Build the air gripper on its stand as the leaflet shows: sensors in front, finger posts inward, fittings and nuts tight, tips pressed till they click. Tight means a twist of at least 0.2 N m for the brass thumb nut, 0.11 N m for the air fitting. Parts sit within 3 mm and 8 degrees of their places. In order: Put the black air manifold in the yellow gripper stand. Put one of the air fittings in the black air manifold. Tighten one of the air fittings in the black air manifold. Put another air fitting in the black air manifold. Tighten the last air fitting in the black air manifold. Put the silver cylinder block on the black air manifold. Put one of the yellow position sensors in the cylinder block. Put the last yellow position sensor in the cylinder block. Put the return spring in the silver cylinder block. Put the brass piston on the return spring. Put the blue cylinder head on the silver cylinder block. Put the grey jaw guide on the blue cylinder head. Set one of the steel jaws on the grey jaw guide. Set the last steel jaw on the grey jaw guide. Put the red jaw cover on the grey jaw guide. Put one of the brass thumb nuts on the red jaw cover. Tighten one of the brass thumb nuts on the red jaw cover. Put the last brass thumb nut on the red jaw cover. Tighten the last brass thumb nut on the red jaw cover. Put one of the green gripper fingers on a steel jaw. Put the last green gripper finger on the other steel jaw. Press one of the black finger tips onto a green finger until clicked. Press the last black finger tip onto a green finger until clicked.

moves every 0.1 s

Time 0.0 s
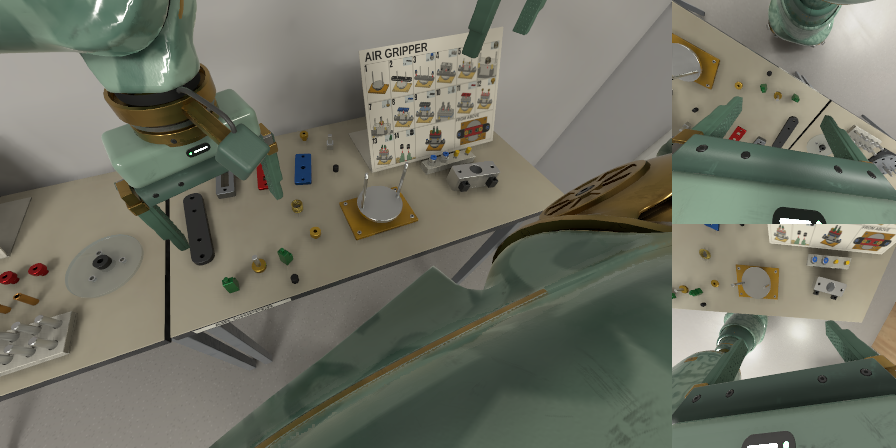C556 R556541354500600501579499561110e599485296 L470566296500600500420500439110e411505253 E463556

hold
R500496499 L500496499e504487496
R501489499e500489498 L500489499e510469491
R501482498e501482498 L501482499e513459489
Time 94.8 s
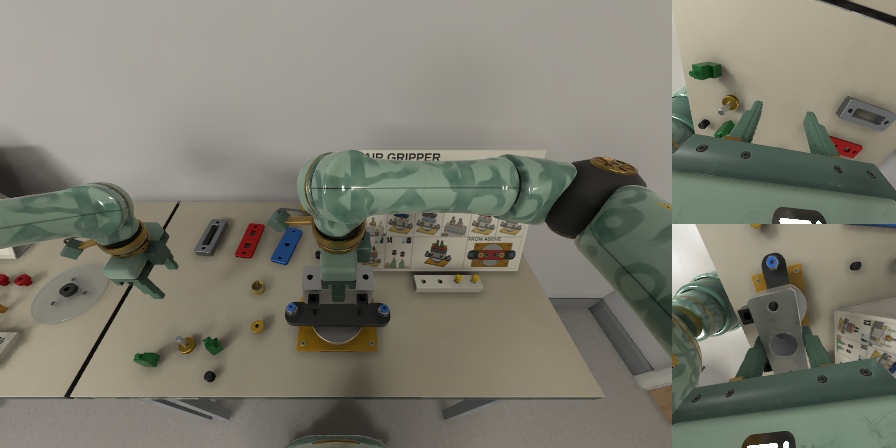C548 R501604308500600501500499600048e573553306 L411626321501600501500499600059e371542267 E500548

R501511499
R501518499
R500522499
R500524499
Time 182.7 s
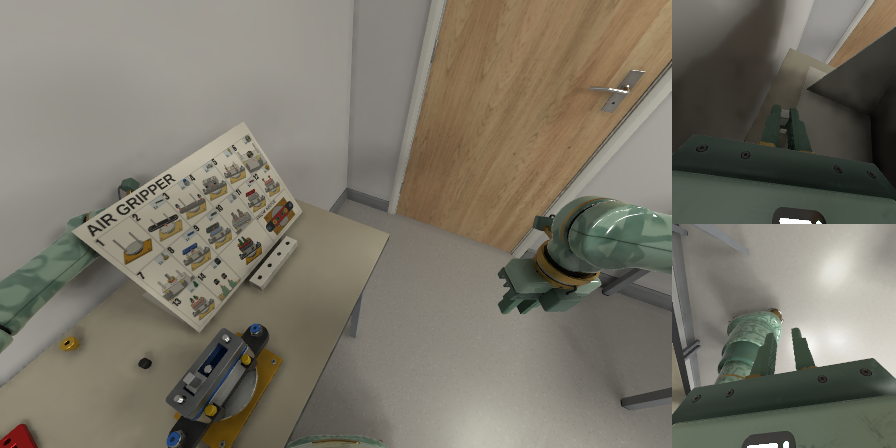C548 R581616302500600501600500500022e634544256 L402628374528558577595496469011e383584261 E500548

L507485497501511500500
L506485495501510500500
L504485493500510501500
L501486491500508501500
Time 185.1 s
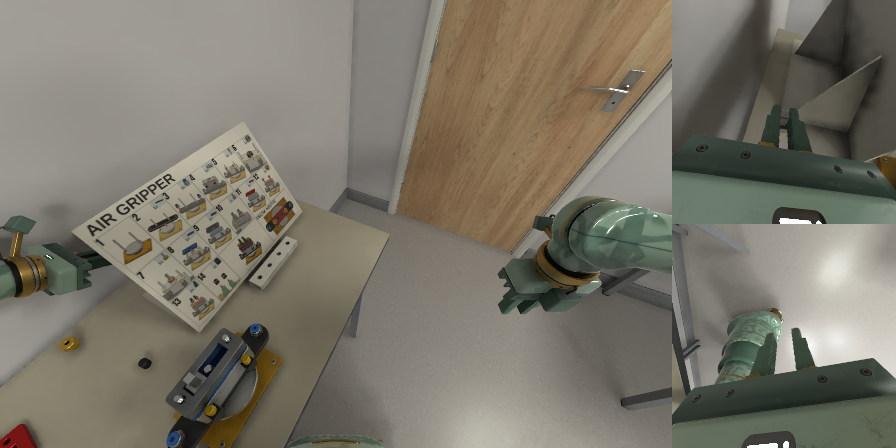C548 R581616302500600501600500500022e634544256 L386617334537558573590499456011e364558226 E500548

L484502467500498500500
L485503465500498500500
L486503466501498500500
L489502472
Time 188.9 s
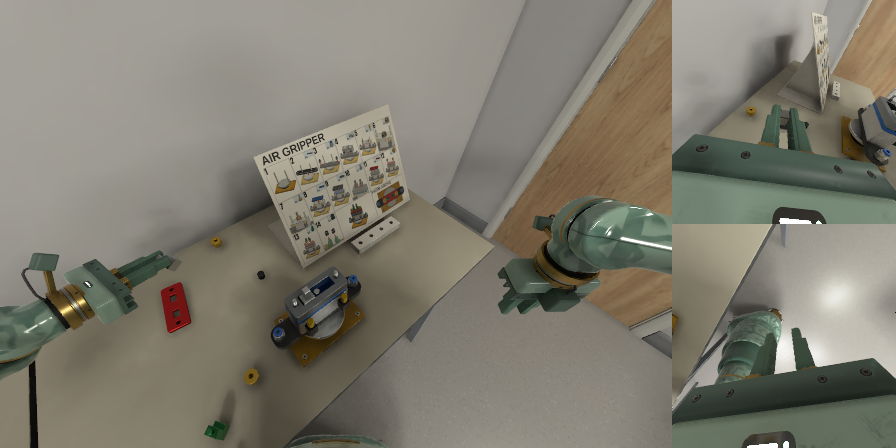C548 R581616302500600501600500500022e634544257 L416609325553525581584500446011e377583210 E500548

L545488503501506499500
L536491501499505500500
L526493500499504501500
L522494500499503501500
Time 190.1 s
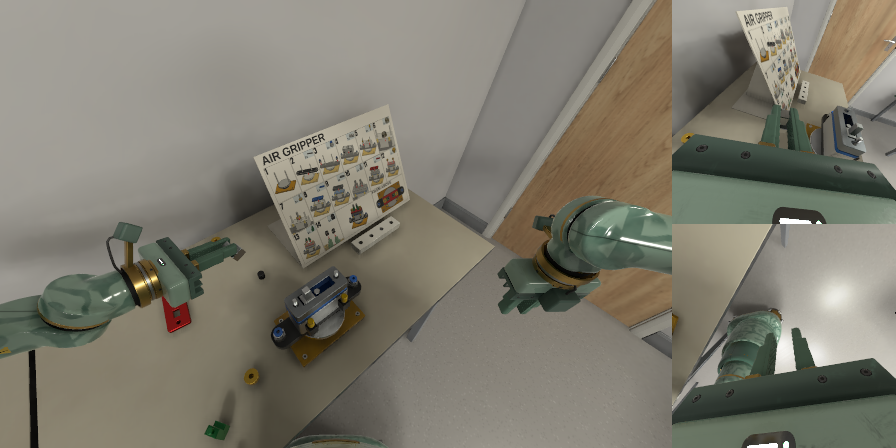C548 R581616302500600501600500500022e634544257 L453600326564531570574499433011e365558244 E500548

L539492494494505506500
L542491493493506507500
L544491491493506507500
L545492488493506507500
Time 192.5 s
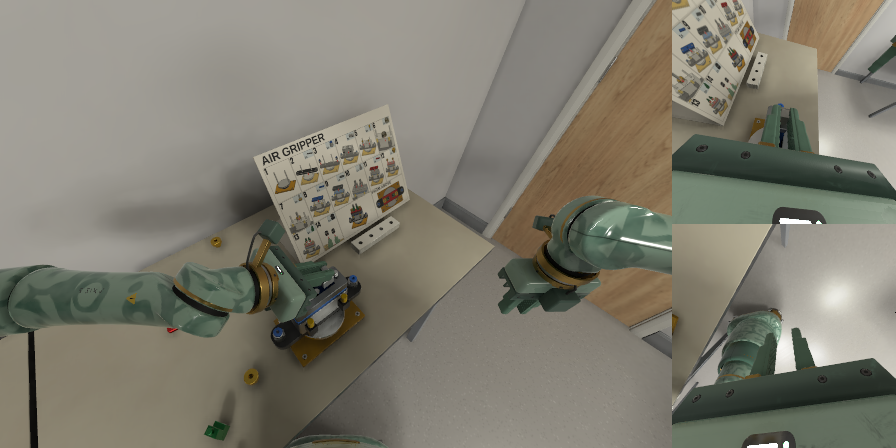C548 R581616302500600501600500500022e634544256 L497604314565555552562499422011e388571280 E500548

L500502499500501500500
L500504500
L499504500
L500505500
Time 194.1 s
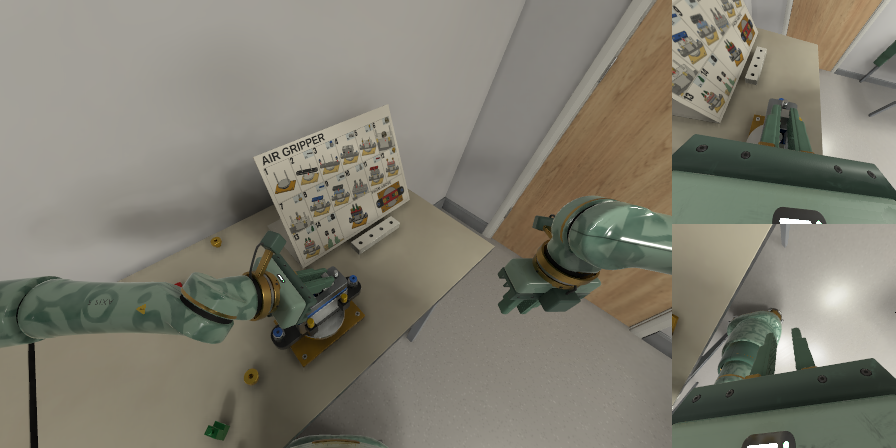C548 R581616302500600501600500500022e634544256 L497610314566555551562499421011e388574278 E500548

L500504500
hold
hold
L500501499500500500514
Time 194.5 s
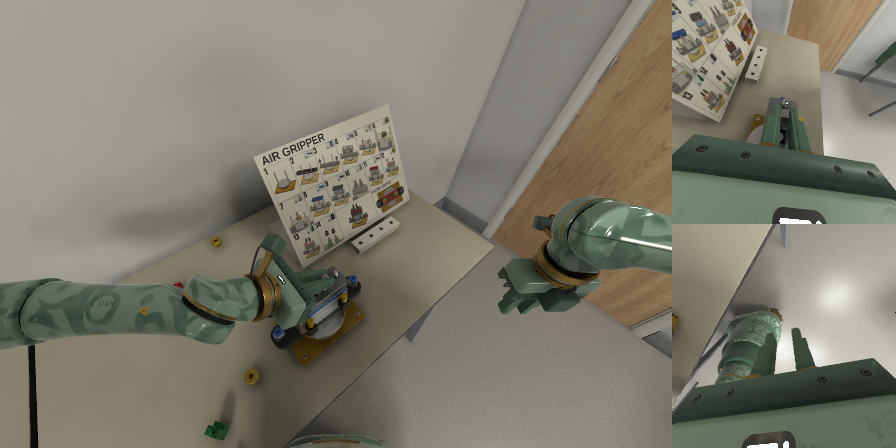C548 R581616302500600501600500500022e634544257 L497611314566555551562499421011e388575278 E500548

L500501499500500500511
L500498500
L500491500
L499484499
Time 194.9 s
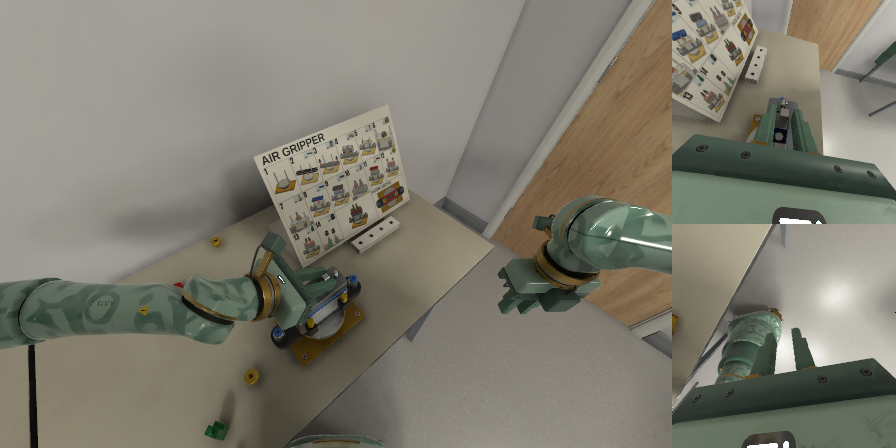C548 R581616302500600501600500500022e634544257 L497611314566555551562499421022e388574278 E500548

L499479499
L496476501
L484479507499497502500
L469487512497493504540
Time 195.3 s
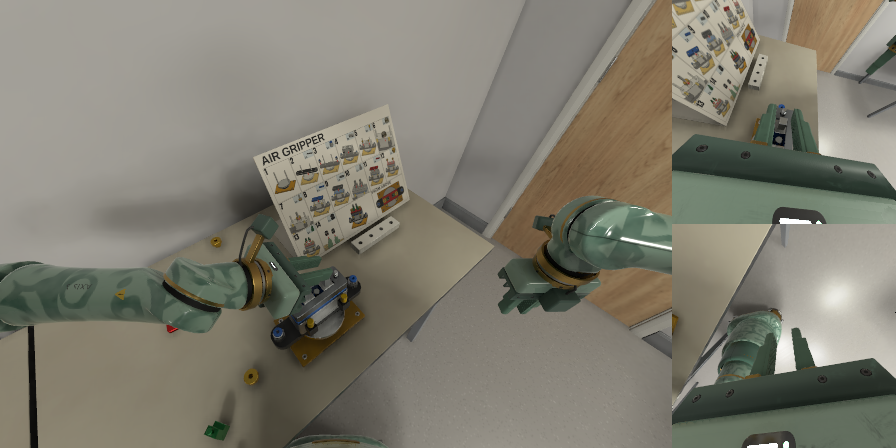C548 R581616302500600501600500500022e634544256 L495602314566555551562499421022e386568280 E500548

L456497516494488506540
L450504516492484507540
L450509514491482508512
L453511512490482508500
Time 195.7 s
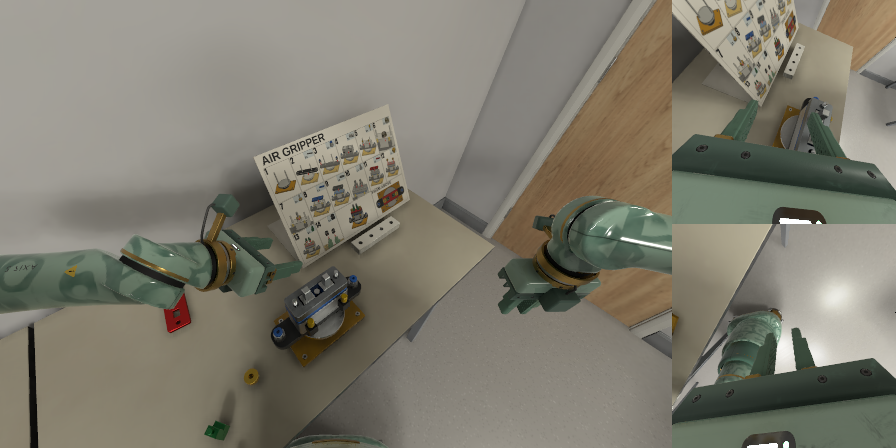C548 R581616302500600501600500500022e634544257 L474602321548567557578499437070e378559274 E500548

L455513510489482508500
L457513508489482507500
L458514506489481506500
L460514504489481506500
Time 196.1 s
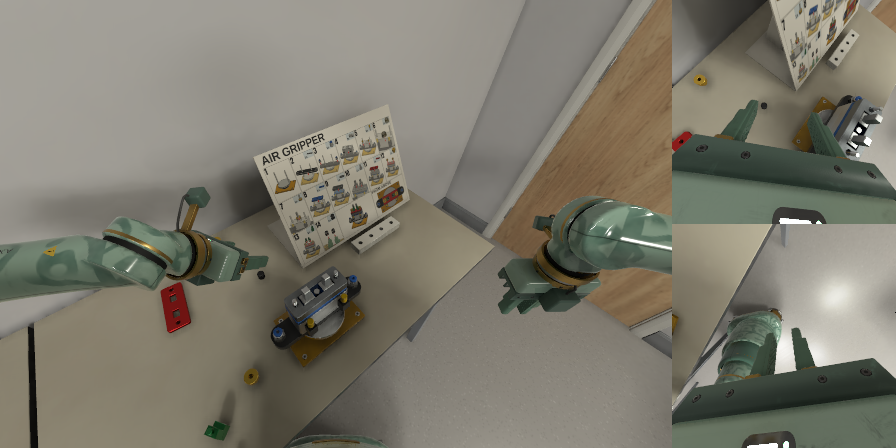C548 R581616302500600501600500500022e634544256 L456607325526579555592498460070e374555270 E500548

L462515503488482505500
L463515502487482504500
L464515500487481503500
L465514498487481502500
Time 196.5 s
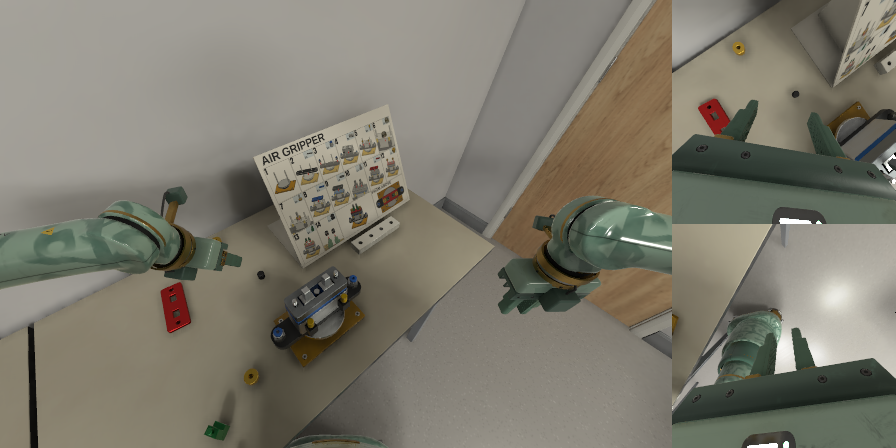C548 R581616302500600501600500500022e634544256 L440614326508589544599499486070e373553268 E500548

L466515497488482501500
L467515497488482501500
L468516495487482500500
L469516494487482499500
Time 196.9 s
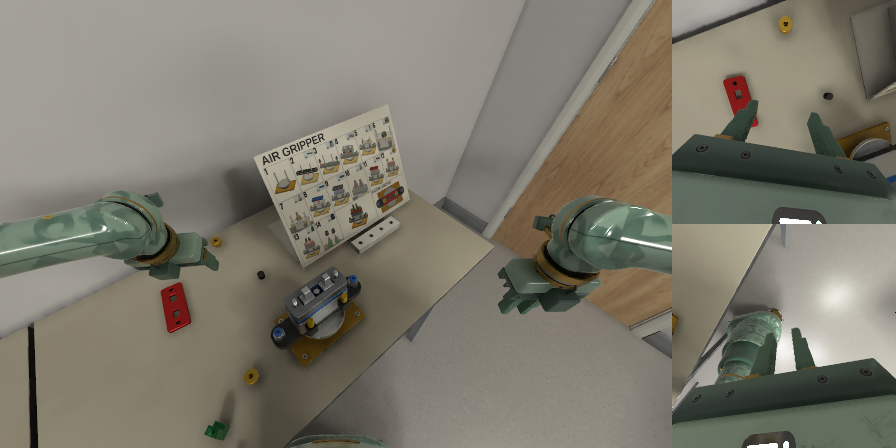C548 R581616302500600501600500500022e634544257 L428619325498595530600499510070e371553266 E500548

L470517492488482498500
L471519491488482497500
L471522489489482496500
L473524488489483495500
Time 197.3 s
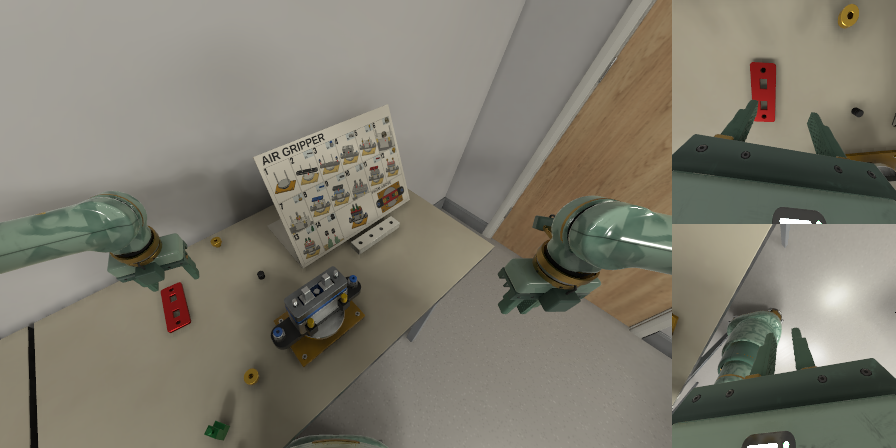C548 R581616302500600501600500500022e634544256 L413628321497600509592499539070e370553263 E500548

L477527489492487496500
L484527492495492498500
L492522495498496499500
L498515498
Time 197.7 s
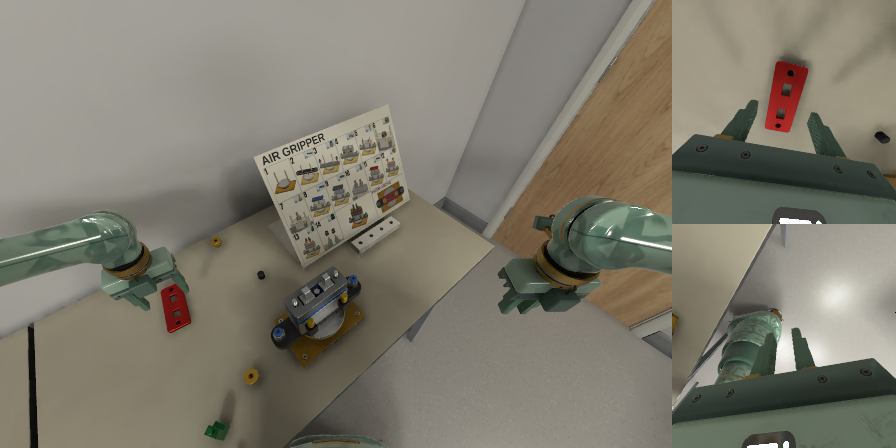C548 R581616302500600501600500500022e634544256 L406639318501600500586500551070e370556262 E500548

L500507499
hold
hold
hold
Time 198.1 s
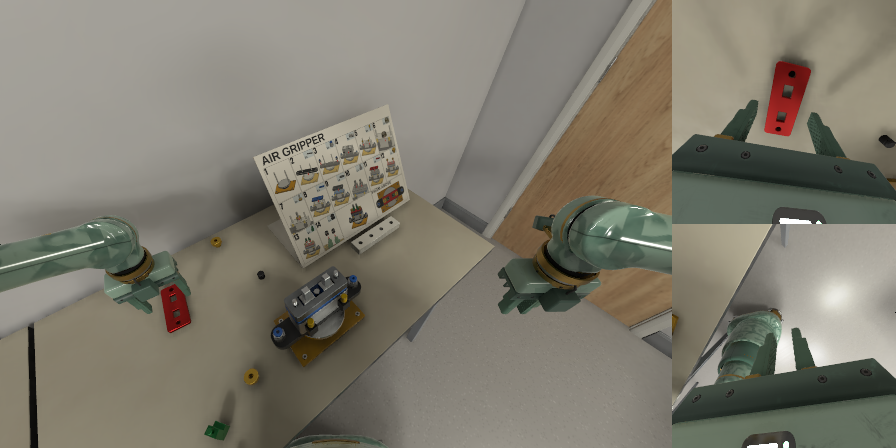C548 R581616302500600501600500500022e634544257 L406641318501600500586499552070e370556262 E500548

L500505501e502500504
L500510501e503501506
L500514500
L500514500
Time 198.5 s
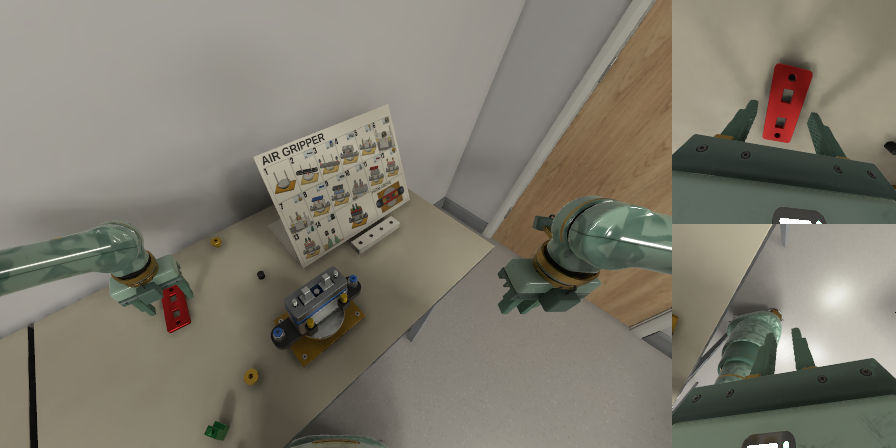C548 R581616302500600501600500500022e634544256 L406646318501600500586499552070e371557263 E500548

L500511500
L499507499
L500503499
hold
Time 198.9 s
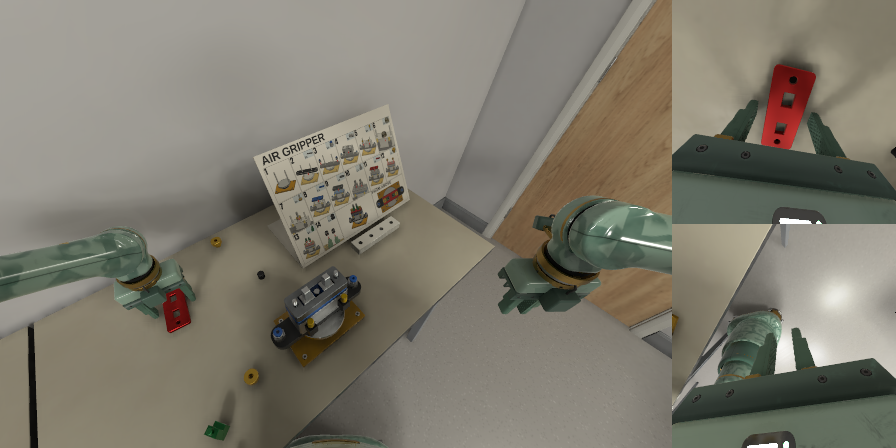C548 R581616302500600501600500500022e634544256 L406649318501600500586499552070e372559264 E500548

L500500500
L500500500500500500460
L500500500500500500460
L500500500500500500460
L500500500500500500490
L500500499500500500490
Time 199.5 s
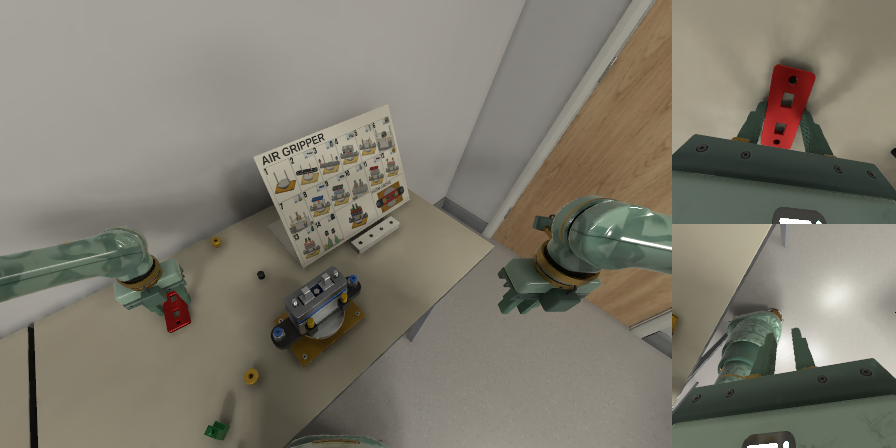C548 R581616302500600501600500500022e634544256 L406649318501600500586499552047e372559264 E500548

L500500499500500500490
hold
hold
L500500500
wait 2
L500494500
L500487500
L504479501500501500500
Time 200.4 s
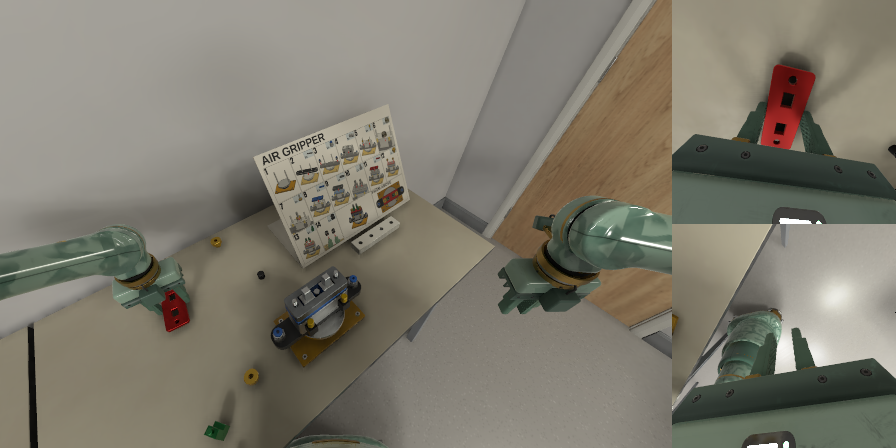C548 R581616302500600501600500500022e634544256 L406647318501600500586499552047e371558263 E500548

L510472503500504500500
L523466505500508500500
L533464507500513500500
L541465506500518500500
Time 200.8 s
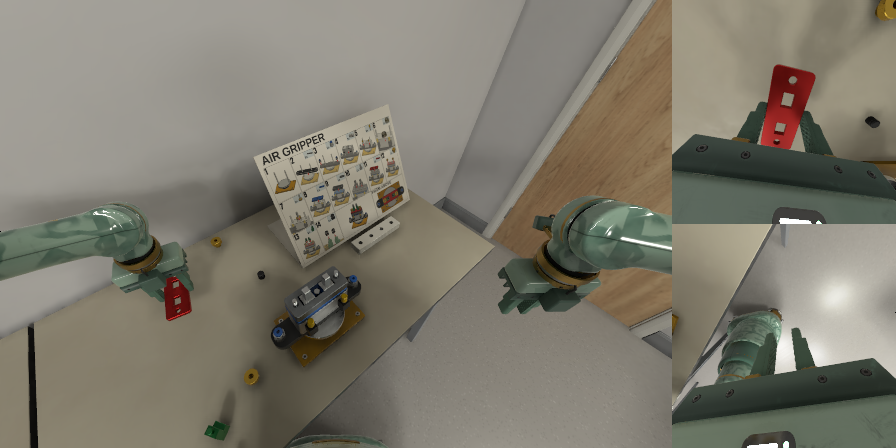C548 R581616302500600501600500500022e634544257 L415633320501600501591499542047e372554266 E500548

L544467505499522500500
L546470503499524500500
L547472501500525500500
L548473499500526500500
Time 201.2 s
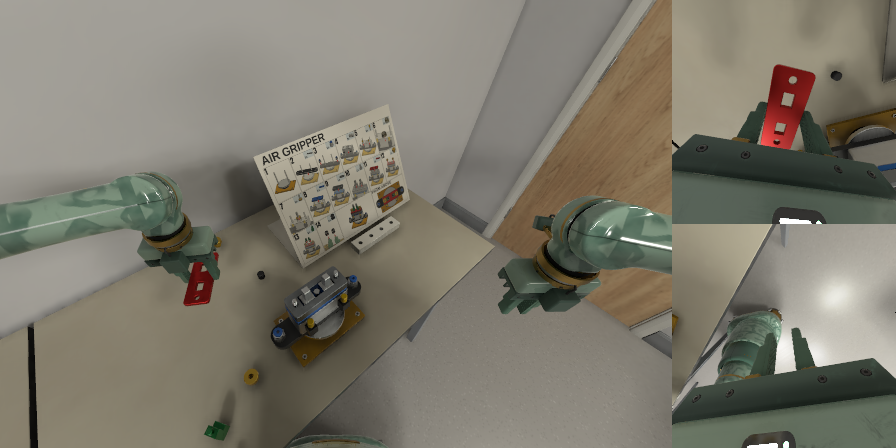C548 R581616302500600501600500500022e634544256 L431622321501600500599499513047e378552276 E500548

L548474498500526500500
L549476496500526500500e525490529
L549477494500526500500
L549478492500526500500
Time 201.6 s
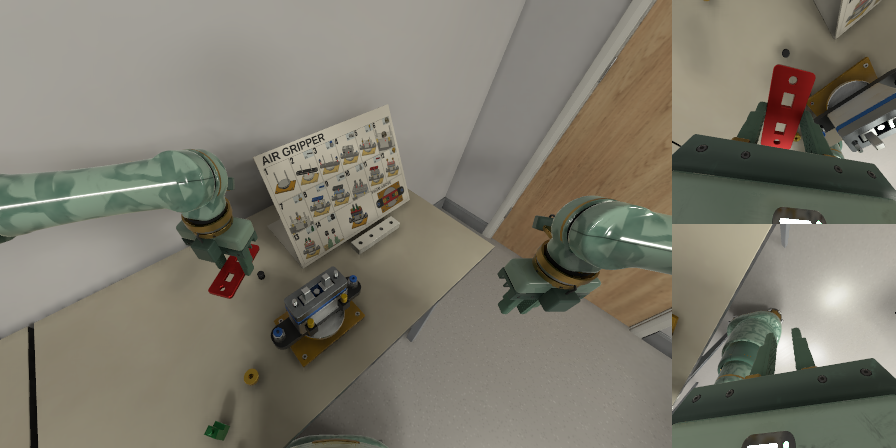C548 R581616302500600501600500500022e634544257 L454610319500600500595500470047e389549289 E500548

L549480491500525499500
L549482490500525499500
L550484488500525500500
L549488486500522500500
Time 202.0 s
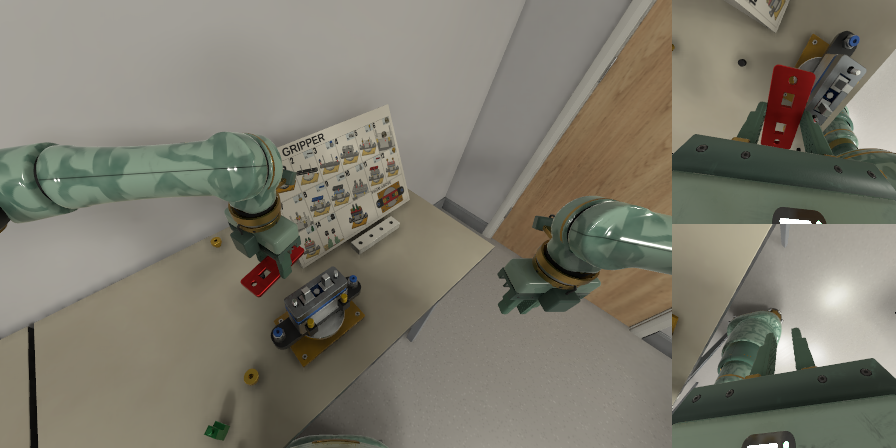C548 R581617302500600501600500500022e634544257 L475603315500600500578500437047e404546300 E500548

L546493485500519499500
L535502488500513499500
L522510491500508499500
L510513495
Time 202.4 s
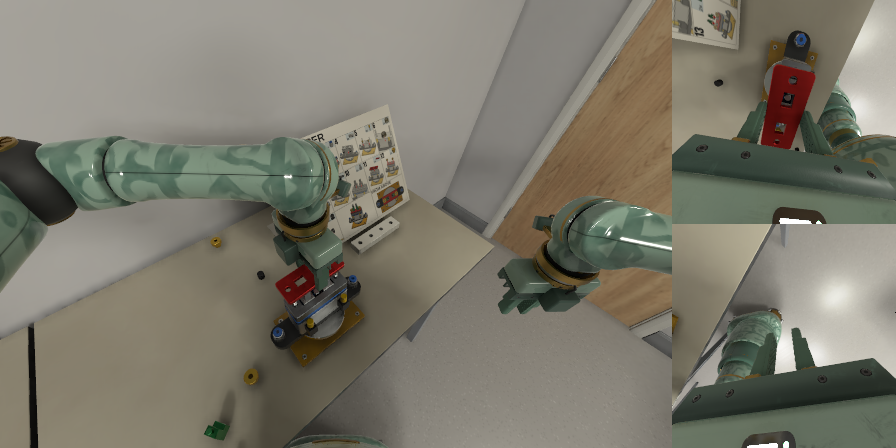C548 R580617302500600501600500500022e634544257 L490603310501600500563500422047e418547305 E500548

L503511498
hold
hold
hold
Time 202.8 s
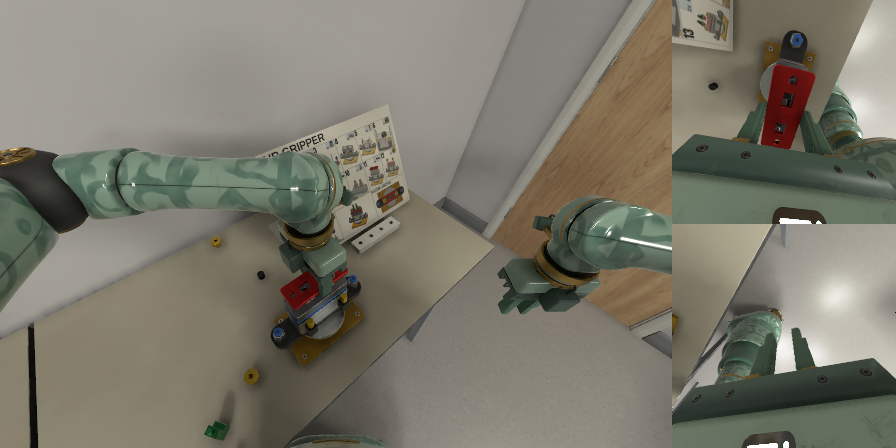C548 R581617302500600501600500500022e634544257 L491606310501600500562499422047e418549305 E500548

L499501500
L499503500
L500504500
L500504500
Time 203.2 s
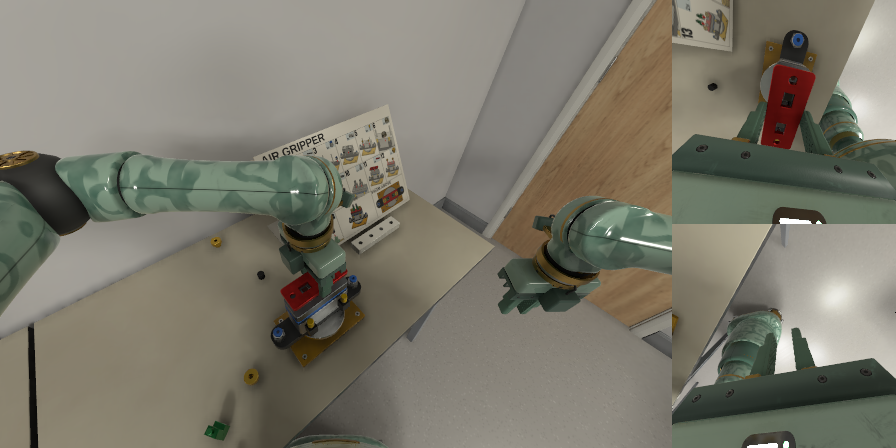C548 R581617302500600501600500500022e634544256 L491607310501600500562499422047e418550305 E500548

L500504499
L500504499
L500504499
L500504500
